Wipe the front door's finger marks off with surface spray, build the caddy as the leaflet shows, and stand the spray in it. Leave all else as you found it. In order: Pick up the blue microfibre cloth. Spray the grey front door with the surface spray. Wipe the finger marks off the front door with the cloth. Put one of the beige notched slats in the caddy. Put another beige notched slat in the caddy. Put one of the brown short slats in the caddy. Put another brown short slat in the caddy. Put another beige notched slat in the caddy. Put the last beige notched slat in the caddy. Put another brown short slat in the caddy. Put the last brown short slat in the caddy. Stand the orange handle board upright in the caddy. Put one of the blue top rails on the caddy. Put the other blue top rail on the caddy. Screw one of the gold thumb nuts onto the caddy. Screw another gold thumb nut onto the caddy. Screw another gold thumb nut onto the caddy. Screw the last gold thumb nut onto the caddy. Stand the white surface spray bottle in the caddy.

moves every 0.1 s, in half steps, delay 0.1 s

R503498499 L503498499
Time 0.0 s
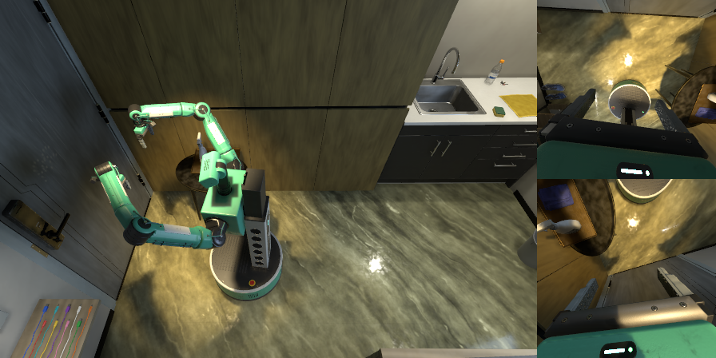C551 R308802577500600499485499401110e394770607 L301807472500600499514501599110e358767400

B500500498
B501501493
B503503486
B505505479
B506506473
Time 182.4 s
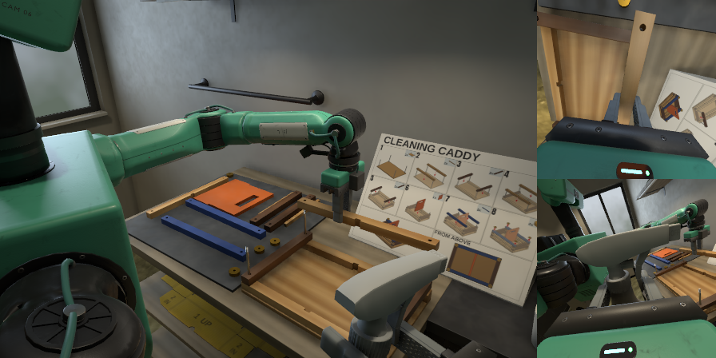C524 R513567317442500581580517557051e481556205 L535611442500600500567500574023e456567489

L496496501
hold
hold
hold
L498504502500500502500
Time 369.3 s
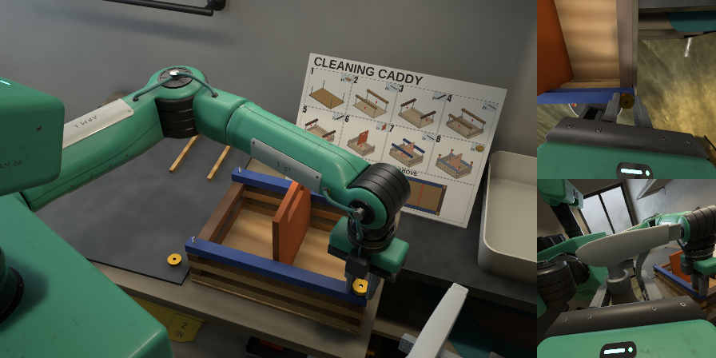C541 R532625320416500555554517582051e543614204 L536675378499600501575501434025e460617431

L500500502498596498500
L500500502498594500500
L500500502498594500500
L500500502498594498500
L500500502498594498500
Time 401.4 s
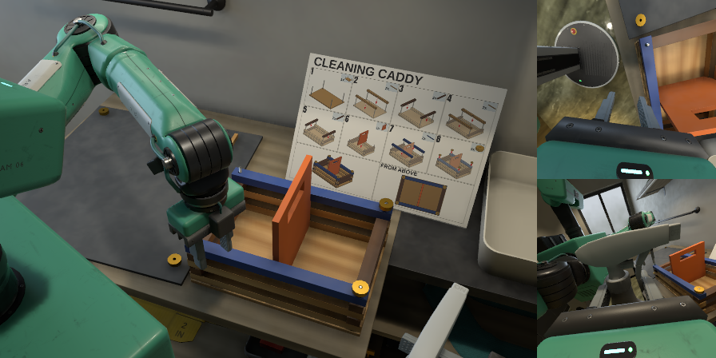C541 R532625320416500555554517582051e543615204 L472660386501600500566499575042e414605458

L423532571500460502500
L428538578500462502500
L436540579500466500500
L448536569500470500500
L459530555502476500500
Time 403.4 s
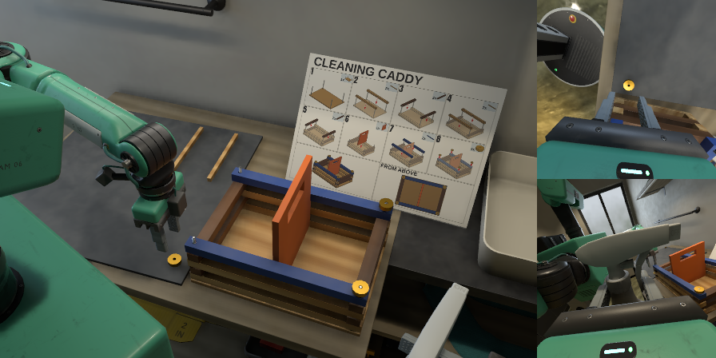C541 R532625320416500555554517582051e543615204 L449682412500600500529500596042e372621463

hold
L500528502
L499560504502498500497
L499574506
L499570506e506530499
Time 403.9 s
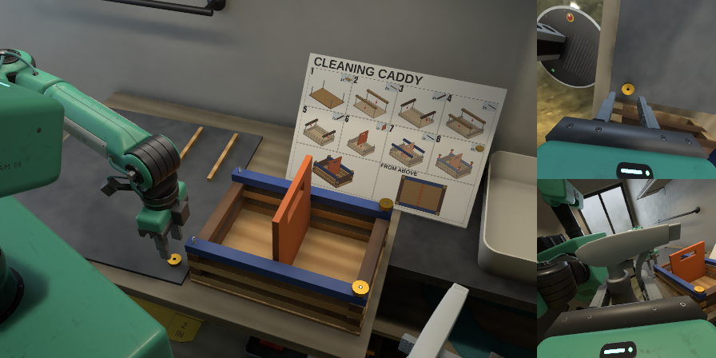C541 R532625320416500555554517582051e543615204 L450693413499600501528500596039e373626463

L499550504
L498526500
L498514498
L498512500
L498508502
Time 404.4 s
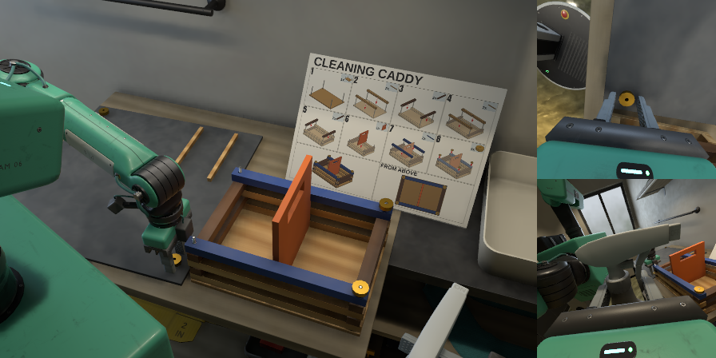C541 R532625320416500555554517582051e543615204 L450701413500600501528499596039e374630463

hold
hold
hold
L498498500500500500461
hold
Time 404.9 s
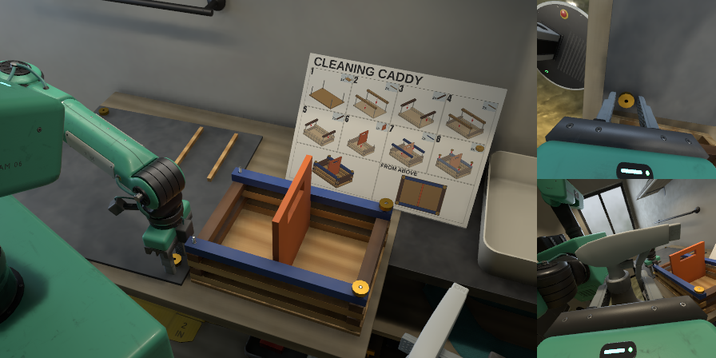C541 R532625320416500555554517582051e543615204 L450702414499600501528499596029e373630462

hold
hold
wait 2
L496500499500500500510
L496500499500500500505
hold
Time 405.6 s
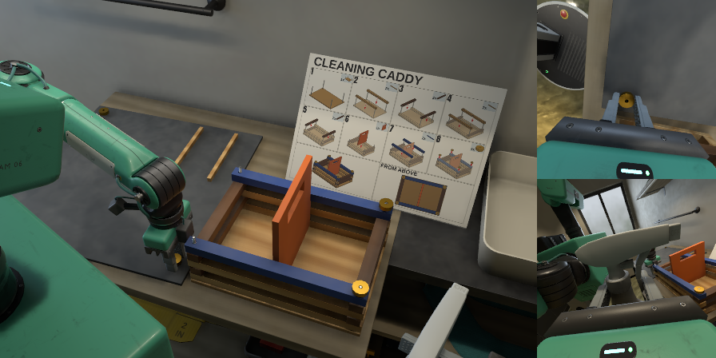C541 R532625320416500555554517582051e543615204 L450702414499600501528499596036e373630462

hold
L498498500500492500500
L498498500500478500500
L498498500500470500500
L498498500500466500500
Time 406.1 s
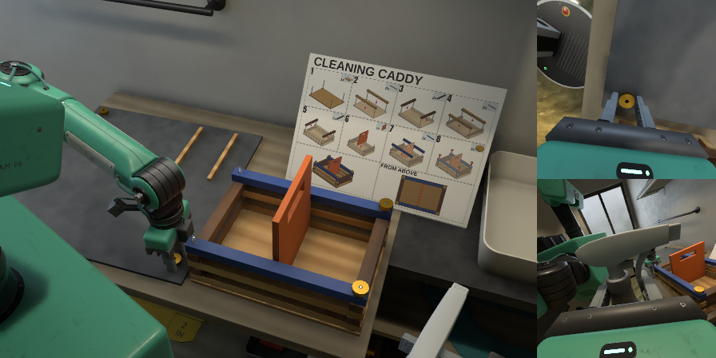C541 R532625320416500555554517582051e543615204 L450702413499600501518499598031e373631462

L498500500500466500500
L498500500500464500500
L498500500500472500500
hold
L498498500
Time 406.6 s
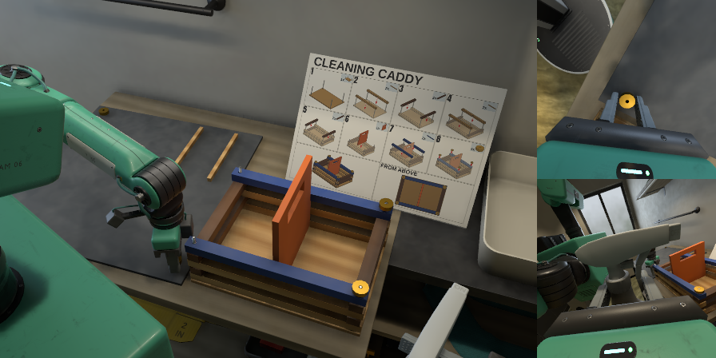C541 R532625320416500555554517582051e543615204 L450702414499600501490499600031e373632462

hold
L498498500500500500469
hold
hold
hold
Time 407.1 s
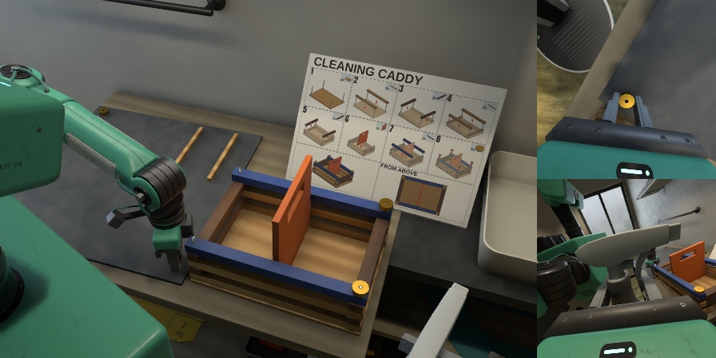C541 R532625320416500555554517582051e543615204 L450702414499600501490499600026e373632462

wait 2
L496454499e498474502
L496410499e491450504
L496390499e493440503
L496390499e496444499
L498392500e496444499
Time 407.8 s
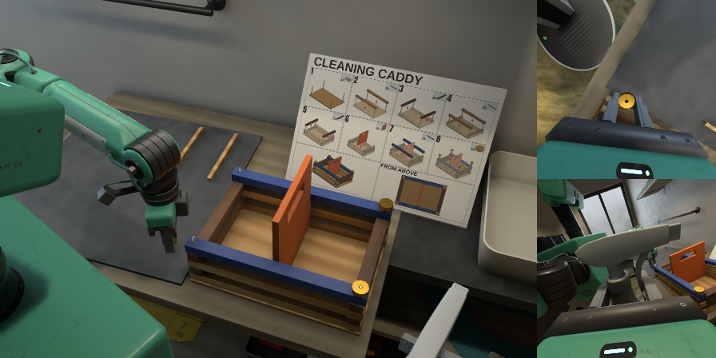C541 R532625320416500555554517583051e543615204 L450681413499600501490499600026e372621463

L498400500
L498438500
L496478499
hold
hold
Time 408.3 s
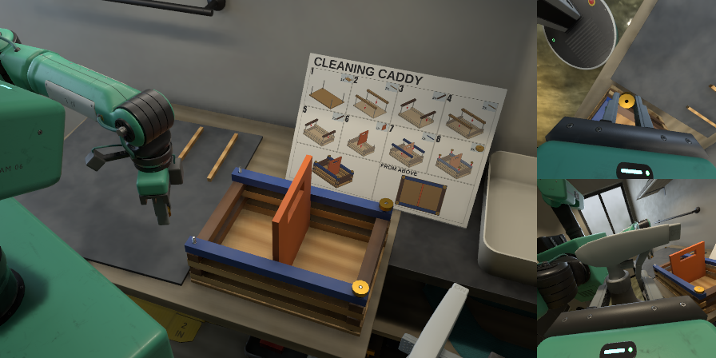C541 R532625320416500555554517582051e543615204 L450667413499600500490499600026e372614462

hold
hold
L532498480500502498500
L565498460498504498500
L569504458
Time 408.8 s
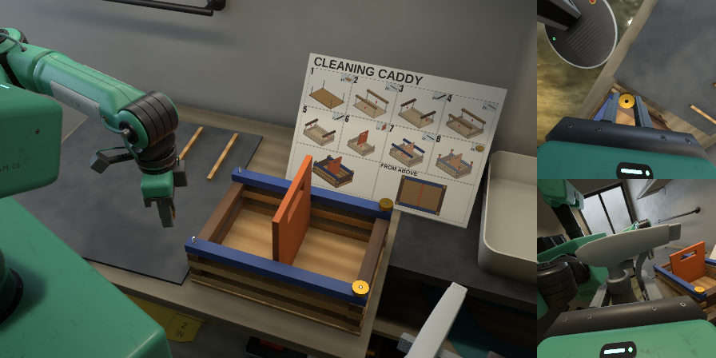C541 R532625320416500555554517582051e543615204 L456667409499600500492500600026e382614463

L551510469500494500500
L524510482500458498500e539498499
L503506494500420498500e508490500
L494502499500400500500
L496502499500396500500
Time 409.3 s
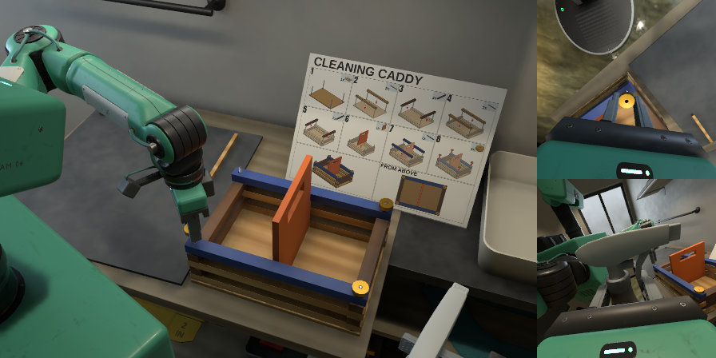C541 R532625320416500555554517583051e543615204 L463670405500600500446500584026e391613463

L498502500500396500500
L498502502500406502500
L496502501500440502500
L496500499502476500500
hold
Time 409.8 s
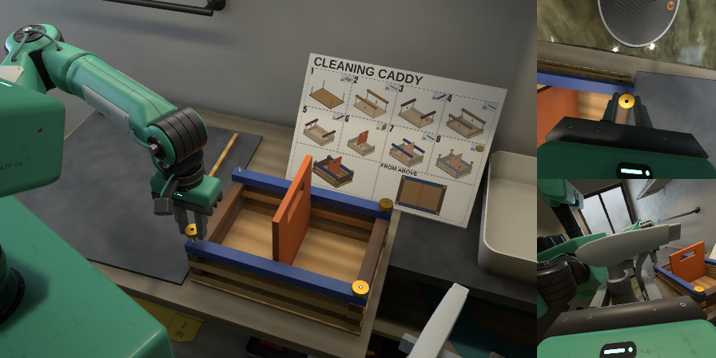C541 R532625320416500555554517582051e543615204 L463670405499600500406499534026e391612463

hold
hold
L498500502500500500500
L498502502
L498504502502500500500
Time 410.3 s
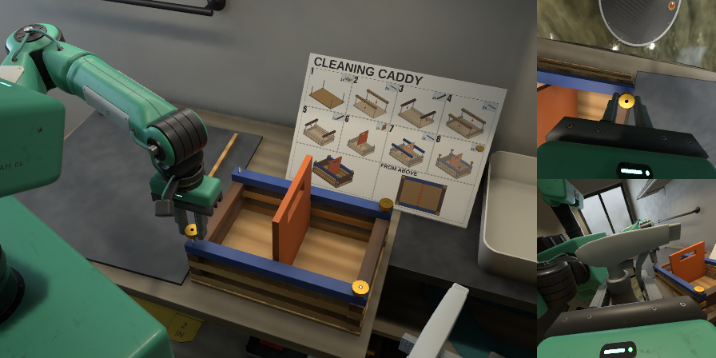C541 R532625320416500555554517582051e543615204 L464671406499600501406499534026e392612463

L498506500
L498506500e504498499
L496504499e500498500
L496504499
hold
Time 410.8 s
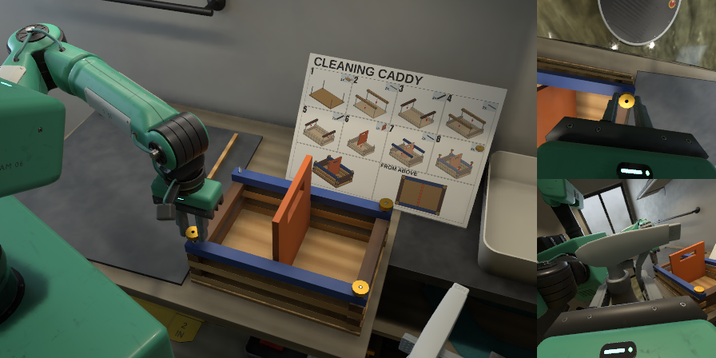C541 R532625320416500555554517582051e543614204 L464672406499600502406498534026e392612463

L498502500
hold
hold
hold
L498500500
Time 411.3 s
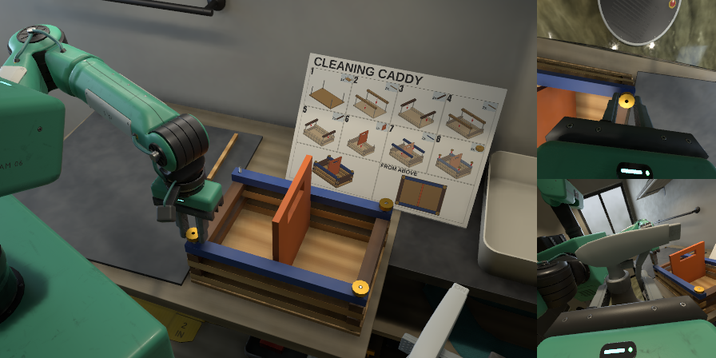C541 R532625320416500555554517582051e543614204 L464673406499600502406498534026e392613463

L498506500
L498508500500520500500
L498504500498558500500
L498498500498586500500
L496498499500594500500
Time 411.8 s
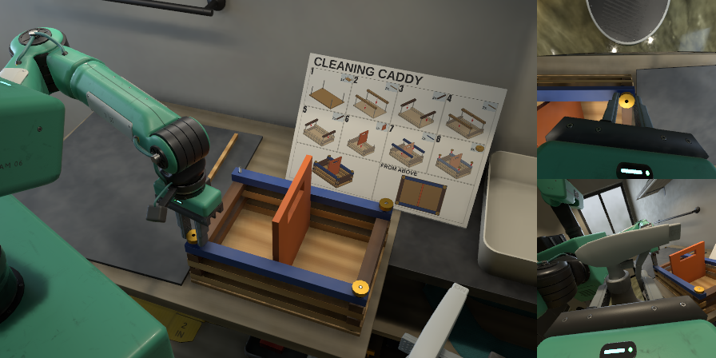C541 R532625320416500555554517582051e543614204 L464674406499600501424499565026e392615463

L496500499500594500500
L498500500500596500500
L498500500500594500500
L498500500500594500500
L496500499500596500500
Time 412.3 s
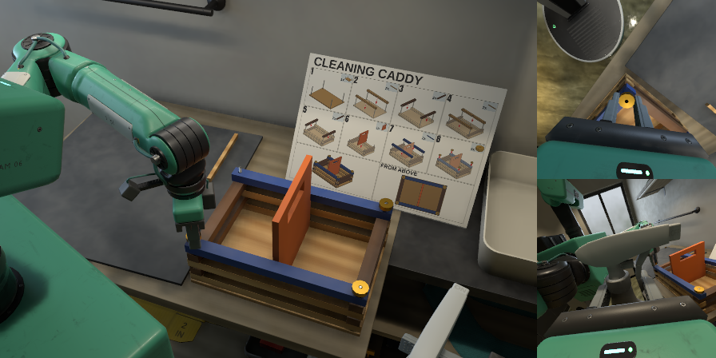C541 R532625320416500555554517582051e543614204 L464674405499600501502499600026e393617463

L496500501500594502500
L498500502500596502500
L498500502500596500500
L498500502498594500500
L498500502498596500500
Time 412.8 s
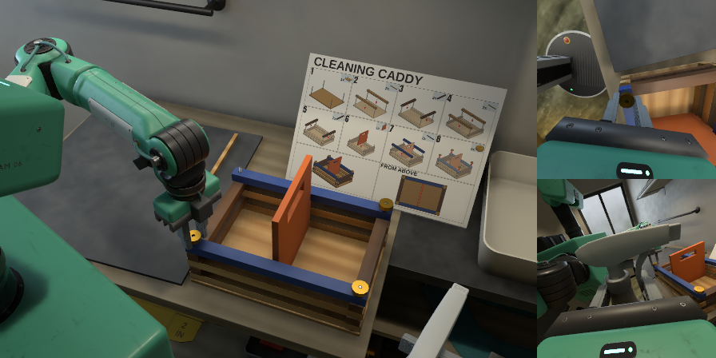C541 R532625320416500555554517582051e543614204 L464675405499600501578500562026e393620463

L498502502500596500500
L498502502500596500500
L498500502500596500500
L498500502500596502500
L498500502500594502500
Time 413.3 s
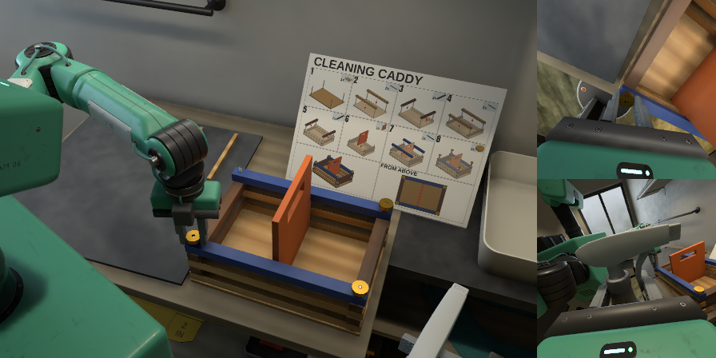C541 R532625320416500555554517582051e543614204 L463675405499600502598501480026e393622463

L500500502500596502500
L500502502500596500500
L500502502500596500500
L500500502500596500500
L500500502500596500500
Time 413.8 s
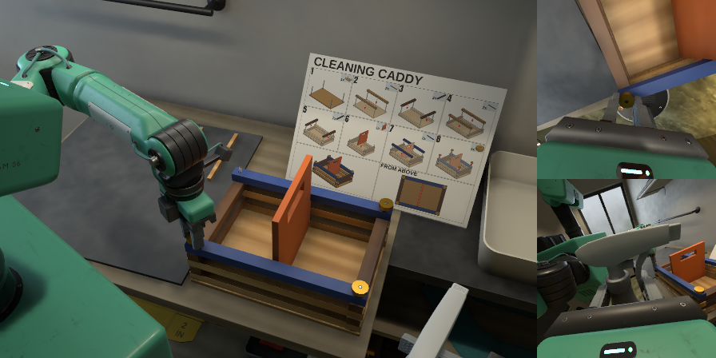C541 R532625320416500555554517582051e543614204 L463675405499600502547502412026e393624463

L500500502500596500500
L500500502498596500500
L500502502498596500500
L500500500500590500500
L500500500500560500500
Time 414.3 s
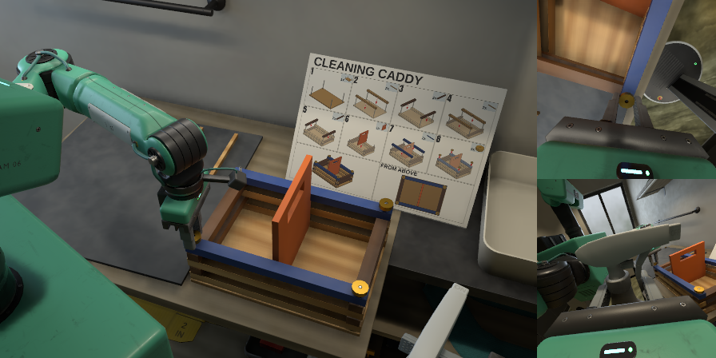C541 R532625320416500555554517582051e543614204 L463675405499600502462501407026e392625463

L500500500500524500500
hold
hold
L498498500500500500500
hold
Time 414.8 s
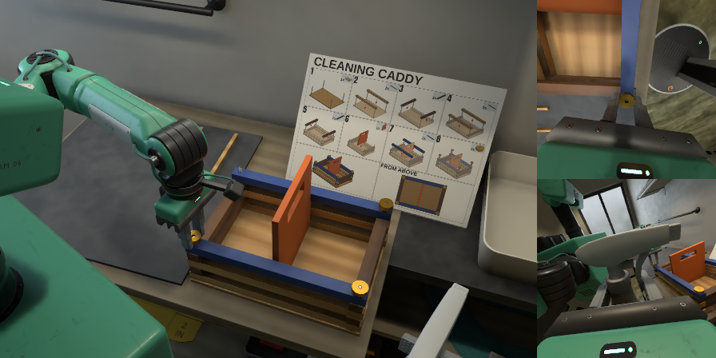C541 R532625320416500555554517582051e543614204 L463675405499600502452501412026e392625463

hold
hold
L498498500500500500511
hold
hold
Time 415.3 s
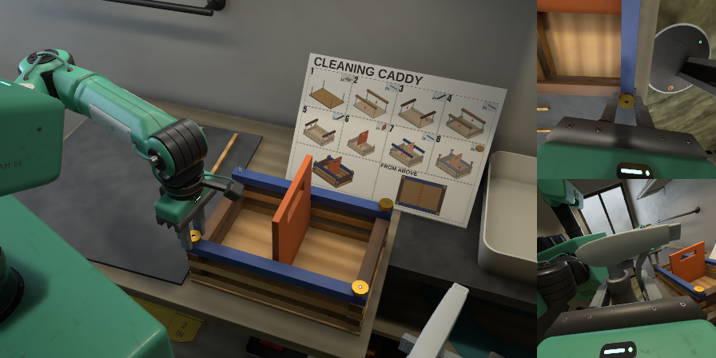C541 R532625320416500555554517582051e543614204 L463675405499600502452501412037e393625463

hold
L496500499500498500500
L498500500500466498500
L500498500500422498500
L500496500500396498500
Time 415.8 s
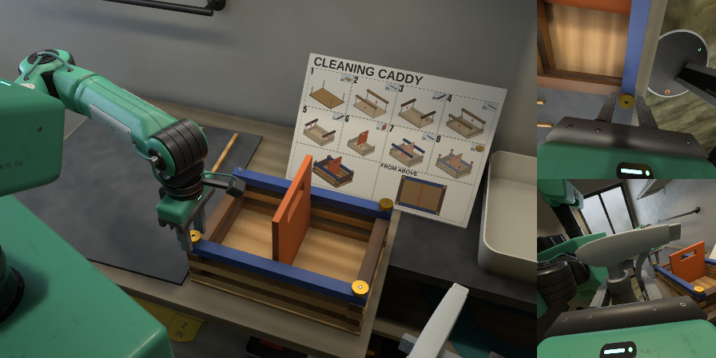C541 R532625320416500555554517582051e543614204 L463675405499600502478502403037e393625463

L498496498500390498500
L498496498500388498500e504494499
L498496500500388500500
L498498502500388500500
L496500499500386498500
